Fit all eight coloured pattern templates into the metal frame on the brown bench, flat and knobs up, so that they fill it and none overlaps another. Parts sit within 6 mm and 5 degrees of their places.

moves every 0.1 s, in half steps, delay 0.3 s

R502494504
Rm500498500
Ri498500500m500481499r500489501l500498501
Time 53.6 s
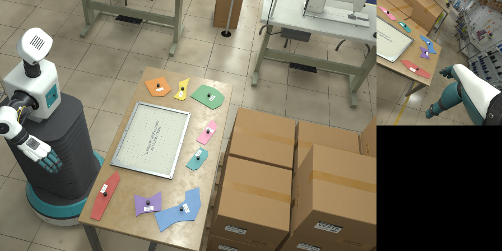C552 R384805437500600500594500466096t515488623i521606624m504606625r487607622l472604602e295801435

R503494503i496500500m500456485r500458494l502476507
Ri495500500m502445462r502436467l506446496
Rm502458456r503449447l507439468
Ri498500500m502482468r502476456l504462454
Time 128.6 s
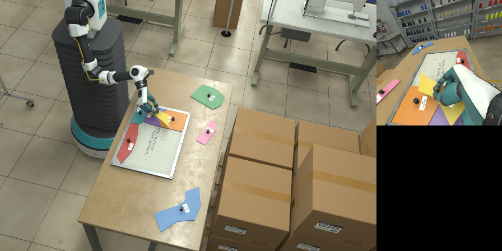C552 R483860554567567469458501409004t515531624i516557626m507544569r490540562l480538555e393862617

R474500456500554500500
R474502456500554500500
R474502456500554500500
R476508461502550501500
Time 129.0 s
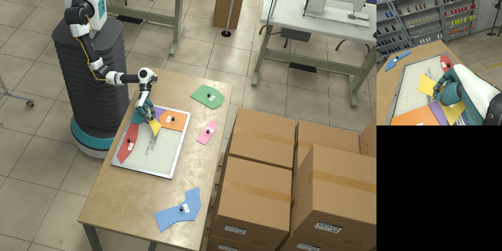C552 R477861543550568446426501432004t515531624i516557626m507544569r490540562l480538555e403859616

R478514465502544501500
R484520476500532500500
R489522485500520500500
R494520495
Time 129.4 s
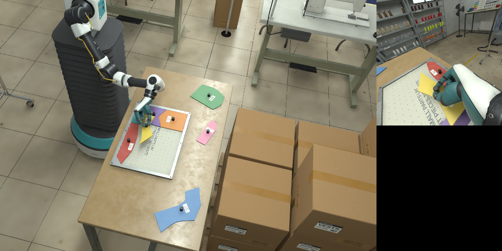C552 R471863533526568431406501466004t515531624i516557626m507544569r490540562l480538555e415851611

R497512500500502500500
R499506504
hold
hold
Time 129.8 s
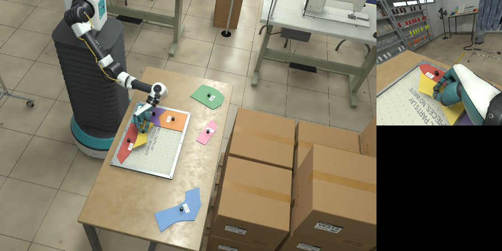C552 R468869528513568428402500482004t515531624i516557626m507544569r490540562l480538555e420846609

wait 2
R499498502501498498500
R499502502501496498500
R497508503501496498500
R497510503
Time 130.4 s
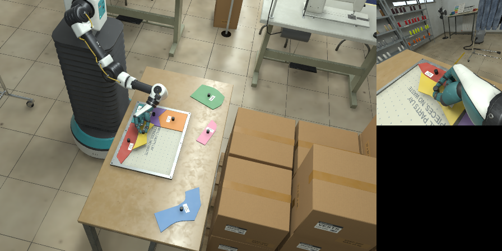C552 R468870529513568428402500482004t515531624i516557626m507544569r490540562l480538555e421846610

R499508502
R497506503
R495502506
R492498509
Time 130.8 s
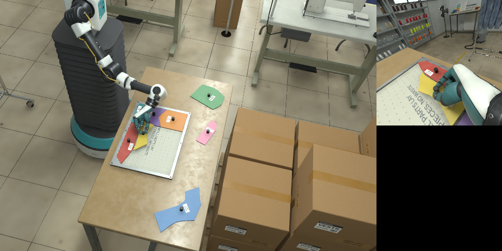C552 R468872529516569429402501480004t515531624i516557626m507544569r490540562l480538555e419847610

R492496509
R489498509
hold
hold
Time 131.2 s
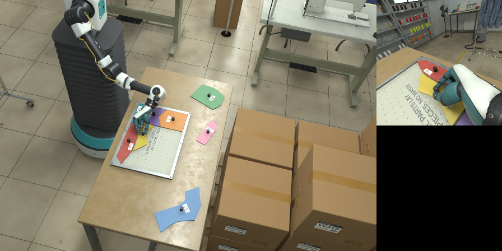C552 R467874529516569429402502480004t515531624i516557626m507544569r490540562l480538555e418848610

hold
hold
hold
Rt501507498i501494498l499500500
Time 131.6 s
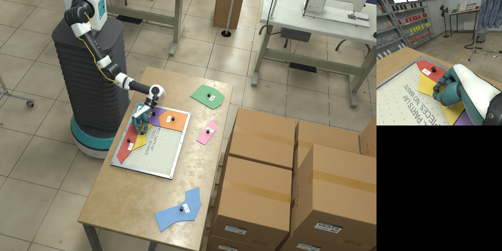C552 R466874530516569429402502480004t515531624i516557625m507544569r490540562l480538555e417849610

R499492502t500501500i500500501l500500499
R499490502t500498500i500502500l501500500
R499486502t500496500i500504500l501500500
R499476502t500490500i499512499m500500501r500500501l500500501
R499464504t500488499i499515499m500500502r500500502l500501503
R499454504t500494500m500499503l500500503
R499450502i500505500m500499503r500500502l500501503
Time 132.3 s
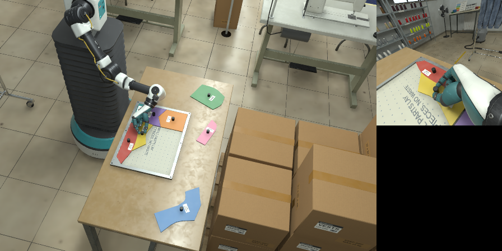C552 R466873530516569429402502480008t514529625i516559626m507544569r490540562l480538555e417849610

R499456502m500500503r500500502
R497466503
R497478503l500500501
Rr500500501
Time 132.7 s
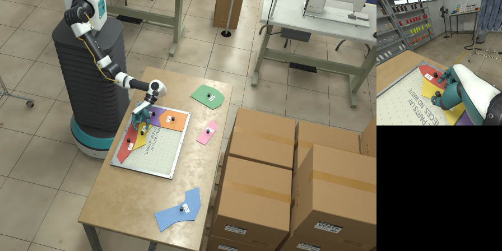C552 R466864530516569429402502480023t514520624i515573625m507543572r490540564l479538558e418848609

hold
hold
B500499504
B501496517
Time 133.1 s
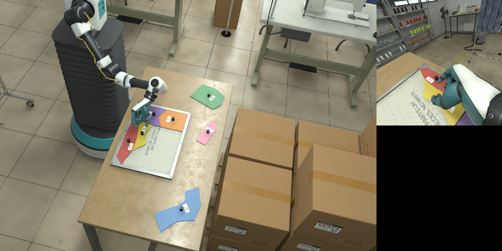C552 R466860530516569429402502480023t514520625i515573625m507544574r490540566l479539559e418847608

B502493534
B504490549
B505487560
B505485566
B504486566
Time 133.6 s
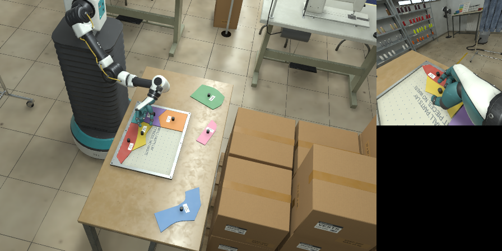C552 R474860533519569430403502475023t514520625i515573625m507544574r490540566l479539559e422847609

B504487561
B504489551
B503493536
B501497519
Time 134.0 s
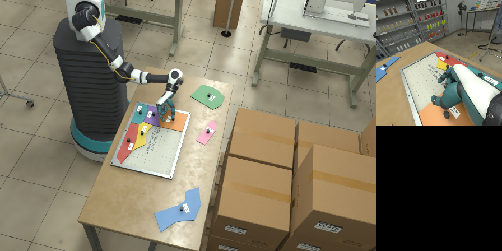C552 R503861547532569435410501457023t514520625i515573625m507544574r490540566l479539559e438847612

hold
hold
hold
hold
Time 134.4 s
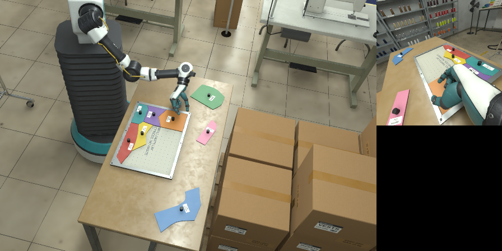C552 R519861558539569439415501448023t514520625i515573625m507544574r490540566l479539559e447847615

hold
hold
hold
hold
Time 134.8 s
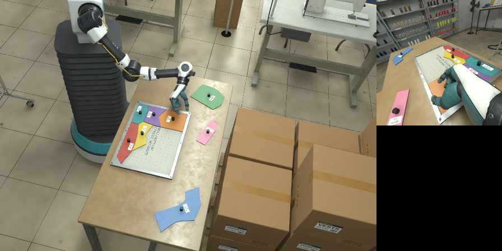C552 R518860558539569439415502447023t514520625i515573625m507544574r490540566l479539559e446847615

hold
R499496504500496500500
R502496507500492500500
R507494514500482500500
R511494520500468500500
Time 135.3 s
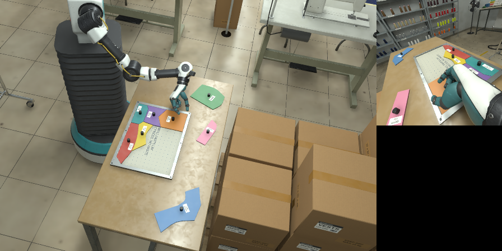C552 R519860558539569439415502448023t514520625i515573625m507544574r490540566l479539559e446847615

R517492526498456499500
R521492531498450499500
R522492533498448499500
R525494532500446500500
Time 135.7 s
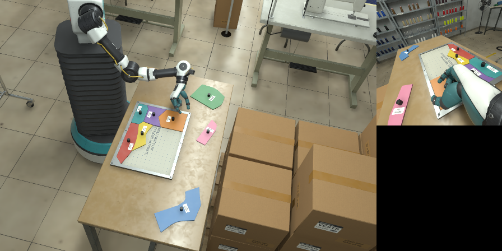C552 R521860561547569445423502436023t514520625i515573625m507544574r490540566l479539559e443850615

R526494531500444500500
R526492531498444499500
R525492532498446499500
R526494531498446499500
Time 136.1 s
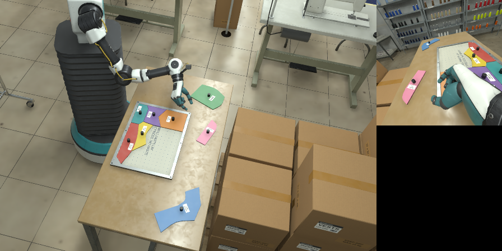C552 R527859568564569466452502412023t514520625i515573625m507544574r490540566l479539559e434855613

R528496532500444500500
R526496531500446500500
R529494531501446498500
R529496531501444498500
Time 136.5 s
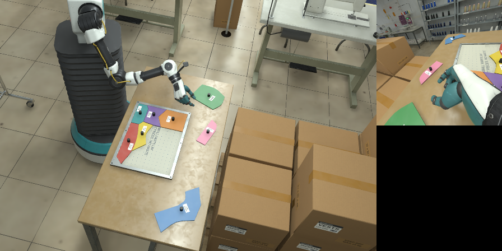C552 R533859576573568494491501400023t514520625i515573625m507544574r490540566l479539559e426857607

R530498529500444500500
R532498530500446500500
R532498530501446498500
R532500530501446498500
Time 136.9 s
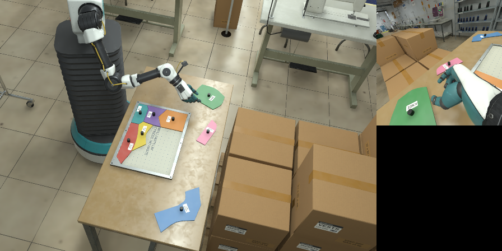C552 R540858583569568524531501405023t514520625i515573625m507544574r490540566l479539559e423855598

R532498530500446500500
R533498532500446500500
R535498530500446500500
R535502530500446500500
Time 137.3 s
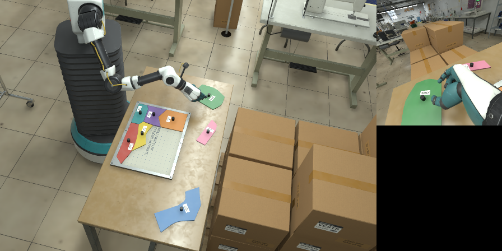C552 R546859591555568549566501425023t514520625i515573625m507544574r490540566l479539559e425850592

R532510530500450500500
R527518529500454500500
R517528523501466498500
R510532516501478498500
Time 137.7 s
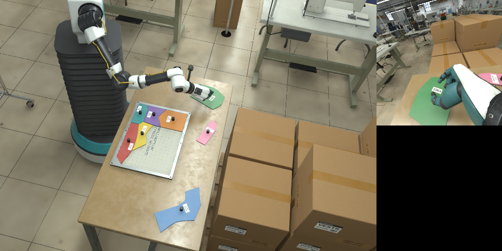C552 R553860598531568567590500457023t514520625i515573625m507544574r490540566l479539559e437843592

R502530507
R499520504
hold
R497502503
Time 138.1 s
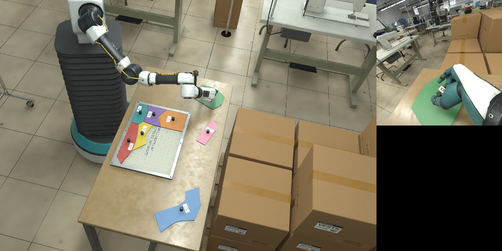C552 R557867603513567573598500482023t514520625i515573625m507544574r490540566l479539559e449835597

hold
hold
hold
R497506500t501506500i500495500
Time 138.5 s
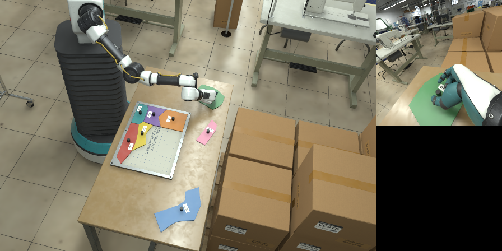C552 R557870603513567573599500483023t514520625i515573625m507544574r490540566l479539559e451834598

R496516502497498500500
R496518502t501506500i500495500
R496514502t500505500i500495500
R497510500t500505500i500495500
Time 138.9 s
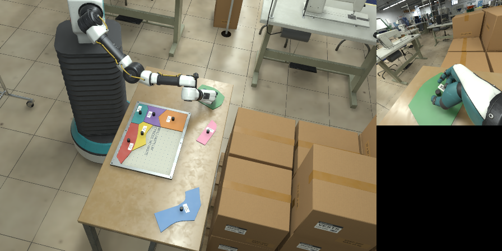C552 R557871603513567573599500483022t515521625i515572626m507544574r490540566l479539559e451834599

Rt499505500i500495500
Rt499505500i500494500
Rt499500500i500494500
Rt500498500i501494500
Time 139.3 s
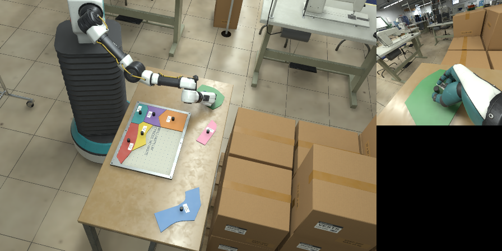C552 R557875603512568573599500484011t515529625i515566626m507544574r490540566l479539559e452833600

Rt500502499i500498499
Rt501508498i501494498r500500499
Rt501513497i501491497m500500497r500500497l501500498
Rt501511497
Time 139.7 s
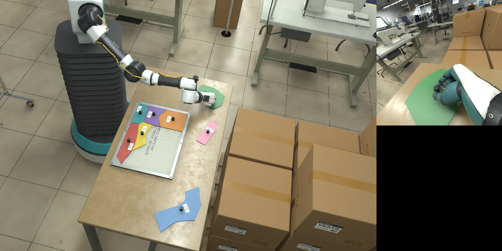C552 R557875603512568573599500484006t515530625i516560626m507544574r490540566l479539559e452833600

Rm500500497r500500497l501500497
Ri502491497m500500497r500500498
Rl501500498
hold
Rl501499498
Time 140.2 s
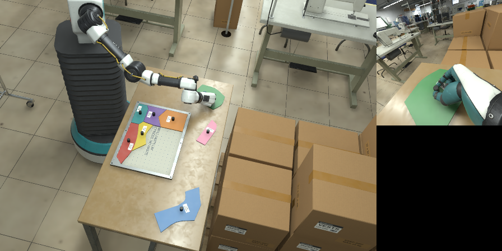C552 R557875603512568573599500484003t515533624i516559626m507544571r491540563l479539557e452833600

hold
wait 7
R495494503
hold
hold
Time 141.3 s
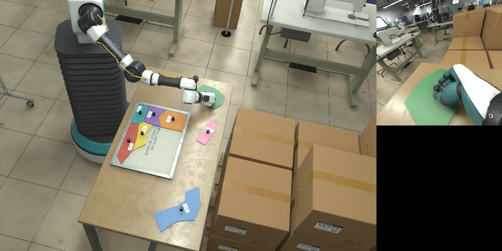C552 R557875603512568573599500484003t515533624i516559626m507544569r491540562l480538554e452833600

hold
R496478502
R496460502
R494442498500504500500
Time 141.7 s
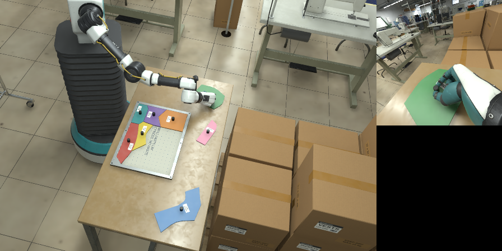C552 R557875603512568573599500484003t515533624i516559626m507544569r491540562l480538554e452834600

R488436492500510500500
R477448480501522498500
R467468468501534498500
R458482460503542500500
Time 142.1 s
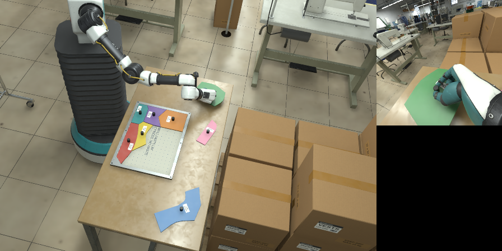C552 R557867603514568572598500481003t514533624i516559626m507544569r491540562l480538554e450835598

R453486456503550500500
R450490454503552500500
R450490457501554498500
R453490456501552498500
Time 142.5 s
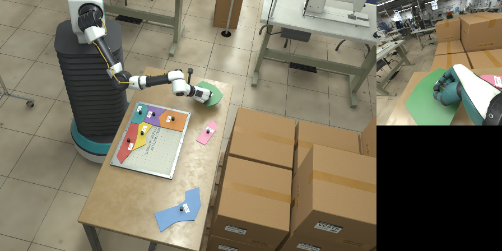C552 R551861595532567566590500456003t514533624i516559626m507544569r491540562l480538554e436841590

R454492455501554498500
R454494455503554500500
R454496455503554500500
R456494453501554498500
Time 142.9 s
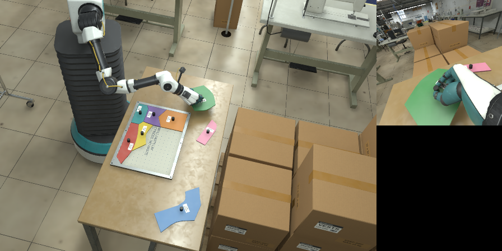C552 R541860584556567549566500425003t514533624i516559626m507544569r491540562l480538554e420846583

R456494453500554497500
R456496453501554498500
R457498455500556500500
R457500455500556500500
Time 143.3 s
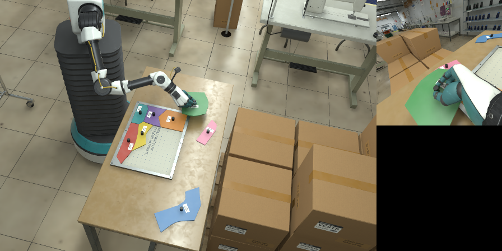C552 R532859573572565525532501405003t514533624i516559626m507544569r491540562l480538554e412848582

R459500453500556500500
R459500453500556500500
R459502453500556500500
R459504453500556500500
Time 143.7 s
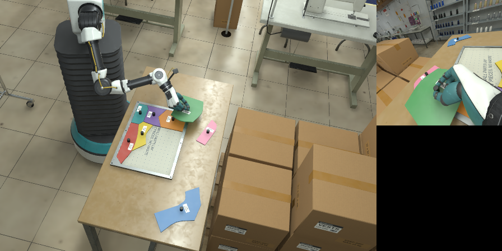C552 R523859562576564495493501400003t514533624i516559626m507544569r491540562l480538554e411851586

R460502455500554500500
R461502453500556500500
R461504453502556501500
R460504455502556501500
